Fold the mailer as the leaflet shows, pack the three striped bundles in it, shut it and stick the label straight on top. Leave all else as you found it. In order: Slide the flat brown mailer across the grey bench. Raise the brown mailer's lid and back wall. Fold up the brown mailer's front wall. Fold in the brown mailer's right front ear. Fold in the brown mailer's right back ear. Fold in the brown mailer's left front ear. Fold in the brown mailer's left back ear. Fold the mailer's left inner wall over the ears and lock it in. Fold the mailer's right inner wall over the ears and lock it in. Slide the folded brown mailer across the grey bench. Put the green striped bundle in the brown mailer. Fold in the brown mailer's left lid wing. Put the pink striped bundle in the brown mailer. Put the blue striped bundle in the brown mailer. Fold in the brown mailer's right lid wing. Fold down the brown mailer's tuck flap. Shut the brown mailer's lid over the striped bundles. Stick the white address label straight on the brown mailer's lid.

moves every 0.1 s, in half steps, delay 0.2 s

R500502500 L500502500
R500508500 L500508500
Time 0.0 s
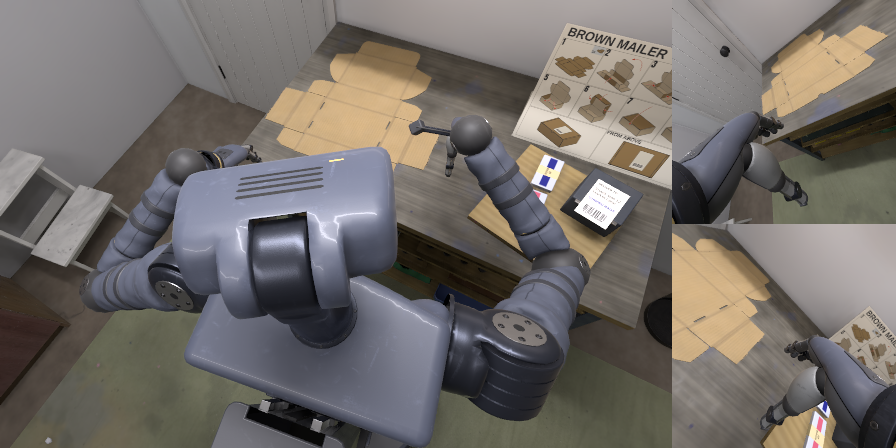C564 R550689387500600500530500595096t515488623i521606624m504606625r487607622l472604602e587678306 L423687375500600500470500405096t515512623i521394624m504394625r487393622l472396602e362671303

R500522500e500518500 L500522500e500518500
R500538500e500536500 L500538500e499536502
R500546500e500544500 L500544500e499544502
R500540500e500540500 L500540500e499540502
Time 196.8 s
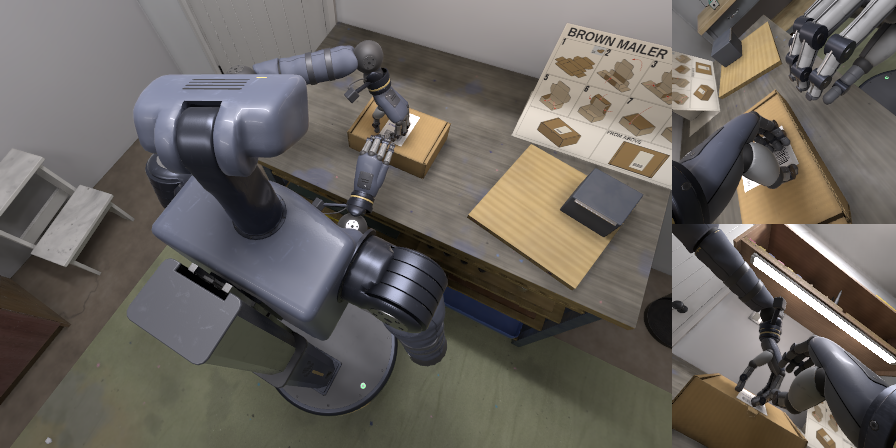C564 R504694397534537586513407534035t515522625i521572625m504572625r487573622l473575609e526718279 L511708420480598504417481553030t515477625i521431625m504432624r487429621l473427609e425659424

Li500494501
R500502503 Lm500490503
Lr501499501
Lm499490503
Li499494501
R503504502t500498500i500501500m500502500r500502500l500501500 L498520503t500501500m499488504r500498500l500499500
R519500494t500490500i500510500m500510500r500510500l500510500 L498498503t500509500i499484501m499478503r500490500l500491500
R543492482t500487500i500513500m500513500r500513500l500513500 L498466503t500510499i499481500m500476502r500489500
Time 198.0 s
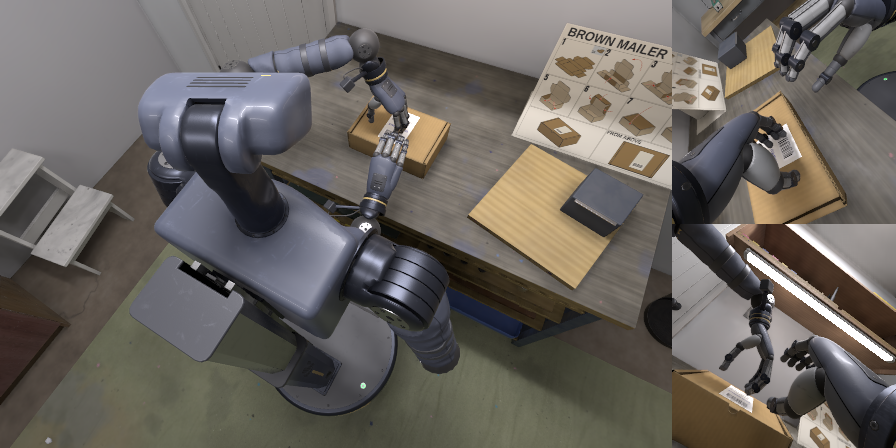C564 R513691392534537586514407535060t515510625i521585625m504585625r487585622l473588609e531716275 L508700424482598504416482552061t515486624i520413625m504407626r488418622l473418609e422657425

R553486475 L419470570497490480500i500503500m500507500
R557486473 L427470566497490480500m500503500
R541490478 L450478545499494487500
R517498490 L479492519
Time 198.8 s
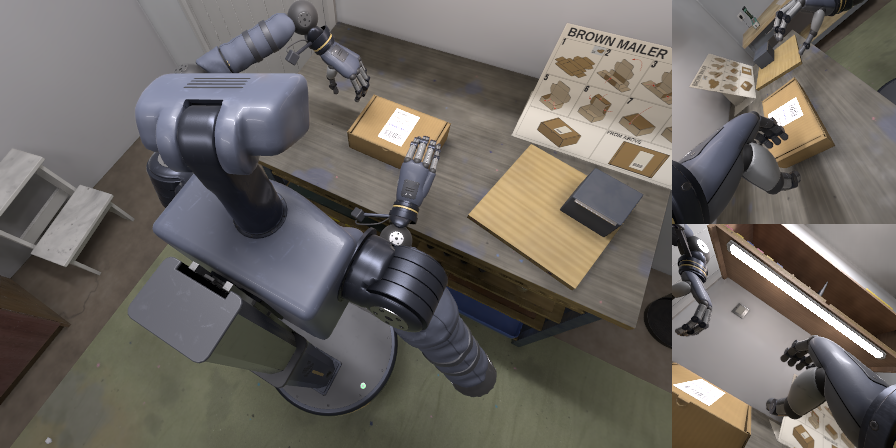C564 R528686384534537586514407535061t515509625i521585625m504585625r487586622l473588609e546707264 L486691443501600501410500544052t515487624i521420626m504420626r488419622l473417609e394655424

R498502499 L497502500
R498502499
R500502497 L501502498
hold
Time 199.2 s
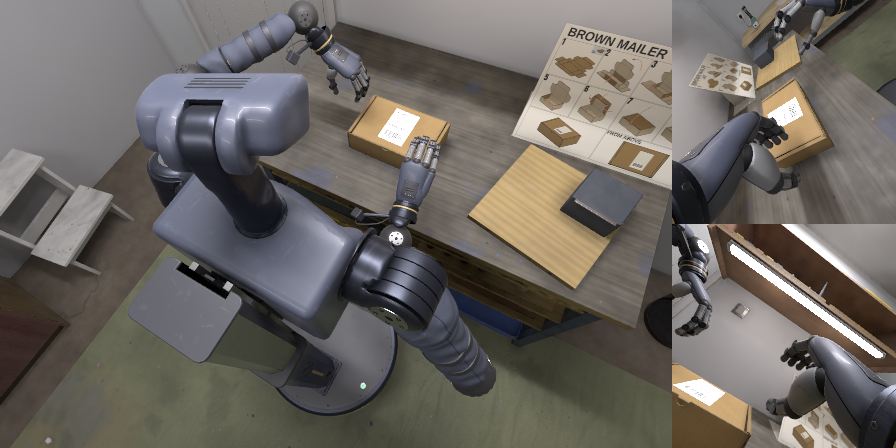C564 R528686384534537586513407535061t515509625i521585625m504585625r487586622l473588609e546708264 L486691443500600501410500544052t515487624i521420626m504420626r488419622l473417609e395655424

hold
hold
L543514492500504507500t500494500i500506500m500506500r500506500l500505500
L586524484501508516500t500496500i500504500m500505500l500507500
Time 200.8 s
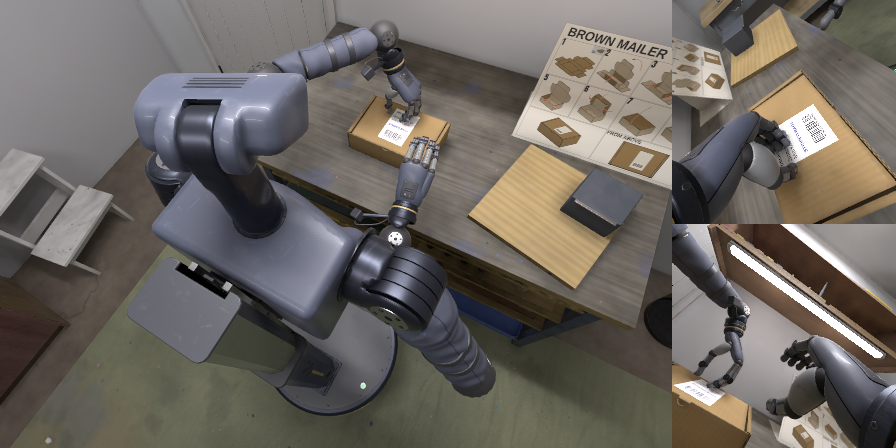C564 R528686384534537586513407534061t515509625i521585625m504585625r487586622l473588609e546707264 L520707436479598504417480553027t516475624i521433625m504433624r488431621l473428609e440656421

R500504503 Li500495502m500495503r499496501
Li500494502m500494503
Li500493502m500493503r499496501
Lm500492503r500496501
L498516503t500503500i500488502m500488504r500492501l500496500
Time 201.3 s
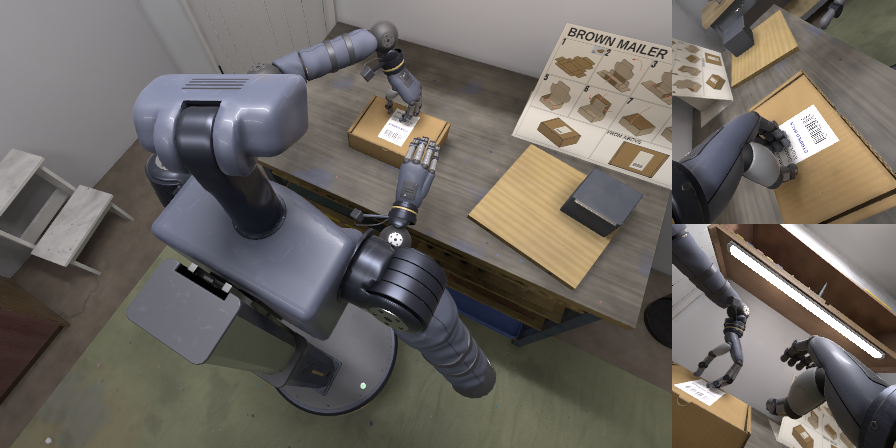C564 R528686384534537586513407534061t515509625i521585625m504585625r487586622l473588609e546707264 L521707436480598505417480553027t515476625i521434625m504434624r487432621l473428609e440656421

L499488502t500511500i500479501m501479503r500484501l500490500
L493460502499500502500i500477500m501476502r500483500
L467454511499498494500i500489499m500483500r500493499l500494500e453480520
L435462522498494489500i500503500m499501499r500501500e414490526
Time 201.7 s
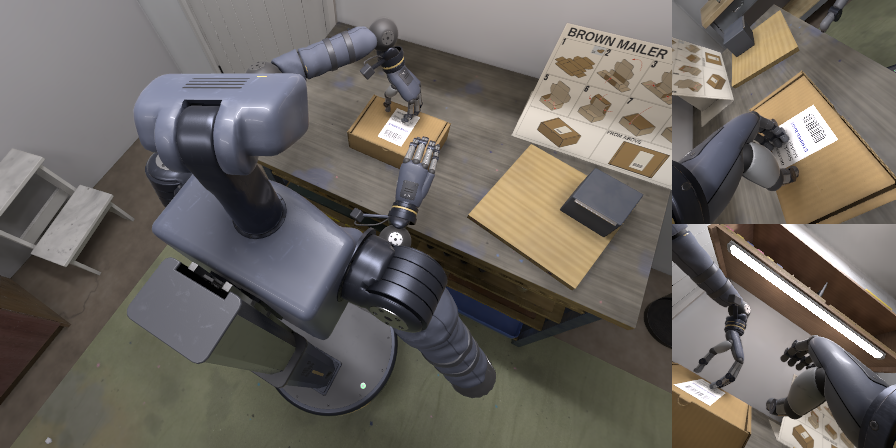C564 R528686384534537586513407535061t515509625i521585625m504585625r487586622l473588609e546707264 L520705436479598504417480553048t515482625i521419626m504419627r487420622l473421610e439656421

L416474527498492486500i500507500m499508499r500504500e399500523
L416478530498492486500i500506500m500508499
L420478528498492486500
L424478526498492486500m500502500
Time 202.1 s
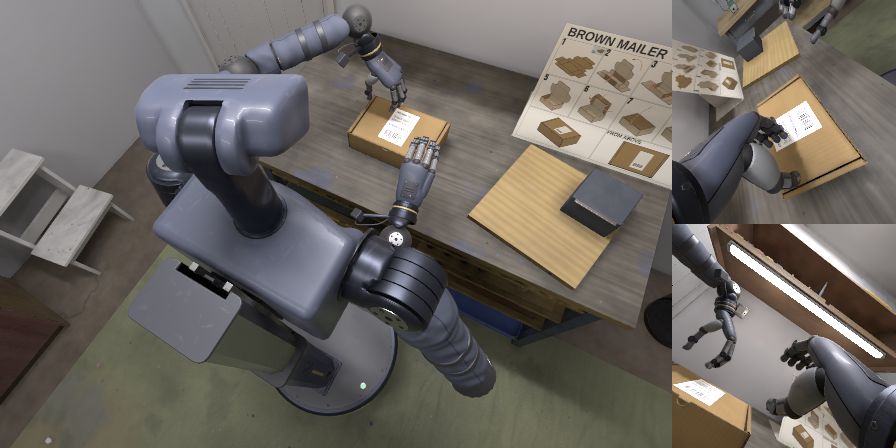C564 R528686384534537586513407534061t515509625i521585625m504585625r487586622l473588609e546708264 L507697441487599503414487549055t515487625i521418625m504417626r487418622l473417610e424654426

L424478526498494486500
L427480526498494486500
L454490516
L484498505500498497500
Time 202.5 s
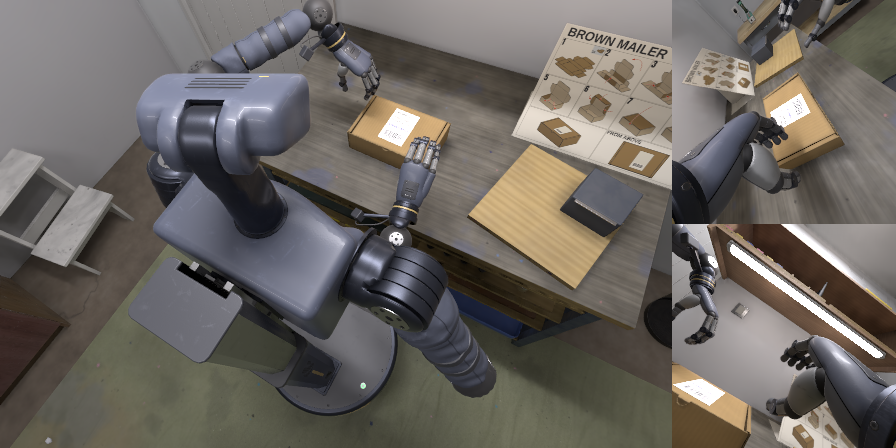C564 R528686384534537586513407534061t515509625i521585625m504585625r487586622l473588609e546707264 L490692447498600502410498544053t515487625i521420625m504419625r487419621l473417610e404655426

hold
hold
L501502498
L500502500
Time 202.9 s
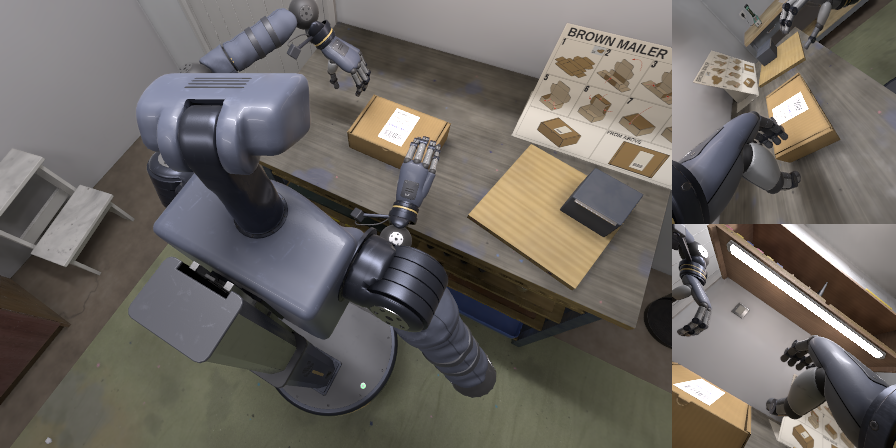C564 R528686384534537586514407535061t515509625i521585625m504585625r487586622l473588609e546707264 L487691448501600501410500543053t515487625i521420625m504420625r487419621l473418610e397655425

hold
R500502500 L500502500
hold
L500502500
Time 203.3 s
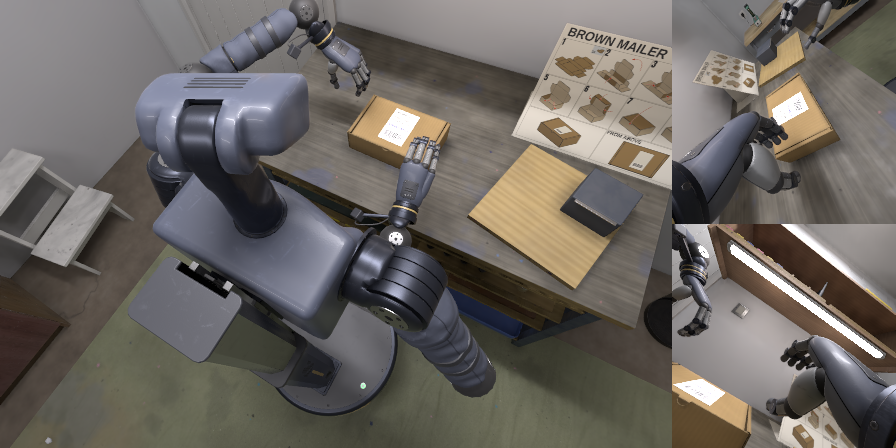C564 R528686384534537586513407535061t515509625i521585625m504585625r487586622l473588609e546707264 L487691448501600501410500543053t515487625i521420625m504420625r487419621l473418610e397655425

hold
hold
hold
R501502498
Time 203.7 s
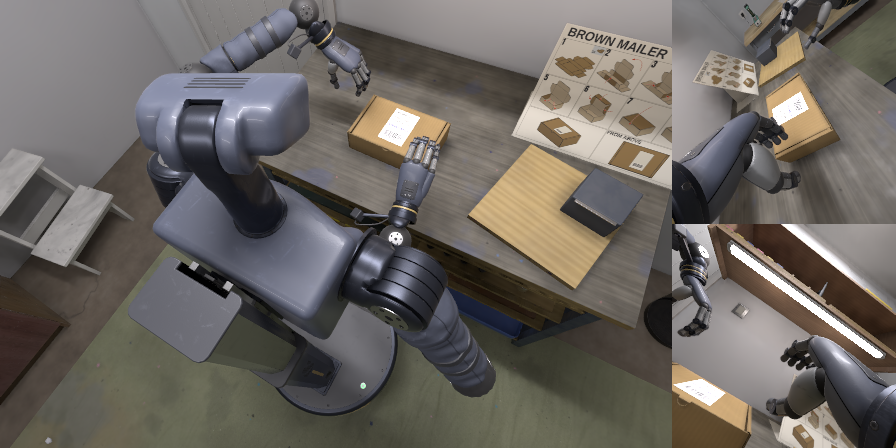C564 R528686384534537586513407535061t515509625i521585625m504585625r487586622l473588609e546708264 L486691448501600501410500543053t515487625i521420625m504420625r487419621l473418610e397655425

hold
hold
hold
hold
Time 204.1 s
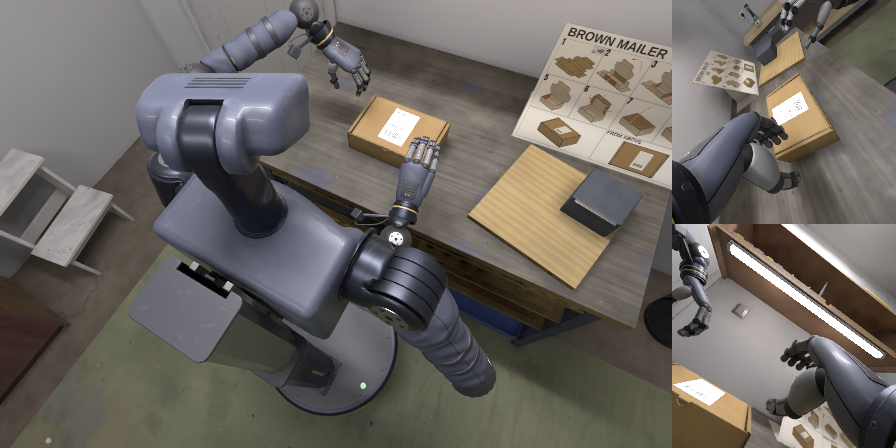C564 R528686384534537586514407535061t515509625i521585625m504585625r487586622l473588609e546707264 L487691448501600501410500543053t515487625i521420625m504420625r487419621l473418610e397655425

done
